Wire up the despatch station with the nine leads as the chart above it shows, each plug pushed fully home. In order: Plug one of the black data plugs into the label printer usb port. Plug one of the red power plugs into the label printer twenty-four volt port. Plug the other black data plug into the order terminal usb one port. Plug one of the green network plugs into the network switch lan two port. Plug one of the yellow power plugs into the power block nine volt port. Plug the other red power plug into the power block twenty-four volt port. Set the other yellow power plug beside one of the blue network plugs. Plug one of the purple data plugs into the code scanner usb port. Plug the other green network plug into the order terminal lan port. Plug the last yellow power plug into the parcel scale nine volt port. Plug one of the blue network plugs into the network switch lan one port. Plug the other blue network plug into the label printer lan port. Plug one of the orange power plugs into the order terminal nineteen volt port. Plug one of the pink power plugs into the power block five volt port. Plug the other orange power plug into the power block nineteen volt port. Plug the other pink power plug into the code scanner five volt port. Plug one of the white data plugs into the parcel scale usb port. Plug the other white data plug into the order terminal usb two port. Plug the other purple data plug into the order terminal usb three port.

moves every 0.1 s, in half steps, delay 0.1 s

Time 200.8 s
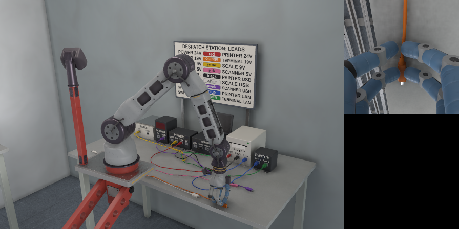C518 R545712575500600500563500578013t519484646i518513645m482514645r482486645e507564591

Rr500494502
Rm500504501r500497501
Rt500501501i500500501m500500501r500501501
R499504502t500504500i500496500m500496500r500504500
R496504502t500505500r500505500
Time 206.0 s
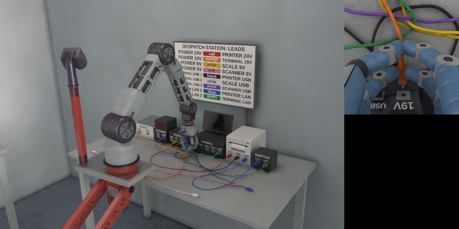C518 R518704704500600499420500560000t519497647i518506647m482511646r482489646e484559672

R508496516499502502500
R510498517499502502500
R511500515
R511500515
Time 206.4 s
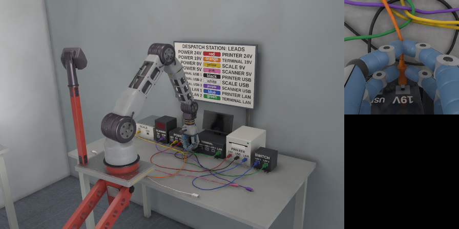C518 R520704707499600499421500562000t519497647i518506647m482511646r482489646e485560673

R510500514
R511498515
R513500516
hold
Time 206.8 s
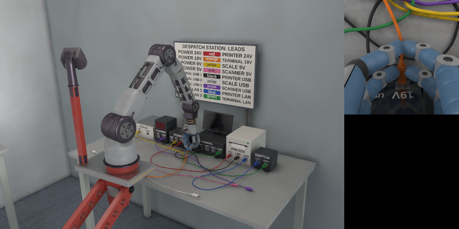C518 R521704709499600498421500562000t519497647i518506647m482511646r482489646e486562674

hold
hold
R504500505t499519488i500471482m500472485r500527485
Rt500507494i500485491m500484492r500515493
R502500501t500492499i500503498m500500499r500500499
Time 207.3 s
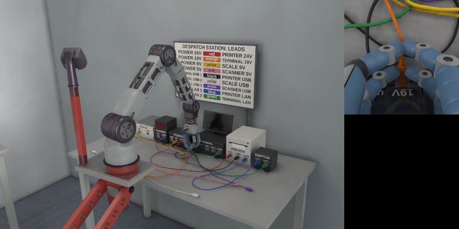C518 R521704710499600499421500562000t519496646i518506646m482511646r482489646e486562674

Rt500488500i500510500m500505500r500494501
R502500501i500512501m500505501r500494501
R500500500m500505501r500495501
Ri500503500m500502500r500498500
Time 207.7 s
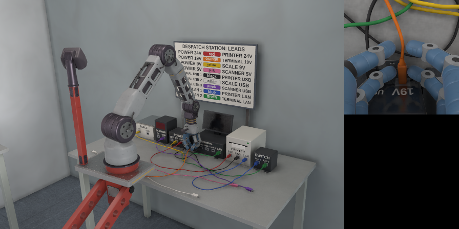C518 R521704710499600499421500562014t519485646i518515646m482516646r482484646e486561674

hold
R500498500t500497500i500502500m500501500r500499500
R498482496t500494500i500505500m500505500r500495500
R492464487500502500500t500491500i500508500m500508500r500492500
R481448457500508500500t500490500i500510500m500511500r500489500
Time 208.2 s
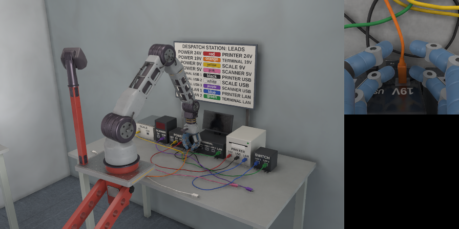C518 R521701709499600499421500562024t519480646i518520646m482520646r482480646e484559672

R479446426500516500500t500492500i500509500r500491500
R508462405500536500500
R543488401500554500500
R563500400500564500500m500501500
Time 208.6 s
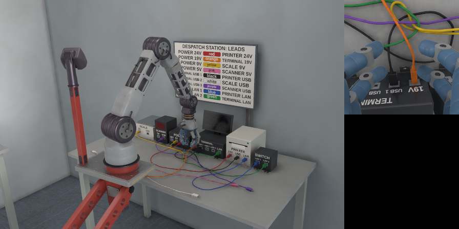C518 R521692693500600500434500575043t519470646i518530646m482529647r482470646e482550659

R564500398500566500500
R564500398500566500500
R564500398498564499500
R565500401498564499500
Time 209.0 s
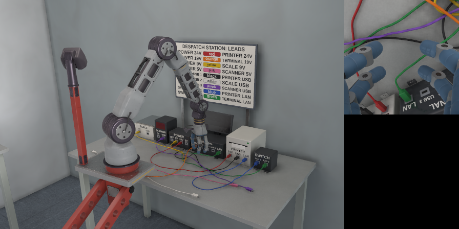C518 R532692675499600501471499596044t519470646i518530646m482530647r482470646e488550650

R565500401498566499500
R566500400498566499500
R564502398498564499500
R568504396498564499500
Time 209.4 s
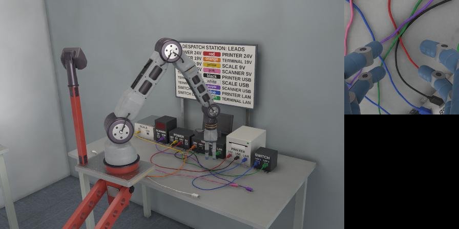C518 R546692653500600501519500598044t519470646i518530646m482530647r482470646e495551638

R569510395498560499500
R568524396498550499500
R561532403498540499500
R547530426498528499500
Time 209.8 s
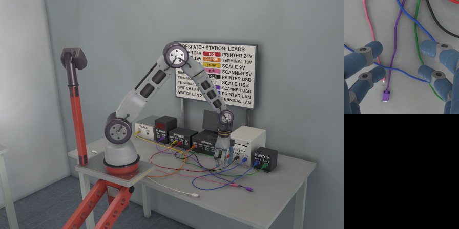C518 R562696628500600500561500579044t519470646i518530646m482530647r482470646e506558623

R531520453498516499500
R515510479
hold
R500500500500500500500
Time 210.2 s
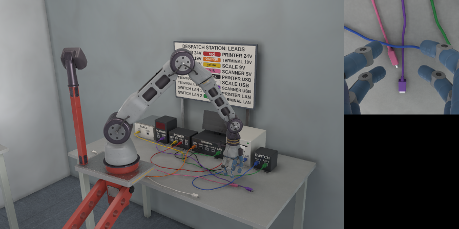C518 R567699619500600500569500573044t519470646i518530646m482530647r482470646e509562620

hold
hold
R482500505500492500500
R461500510500484500500
R431500515501472498500
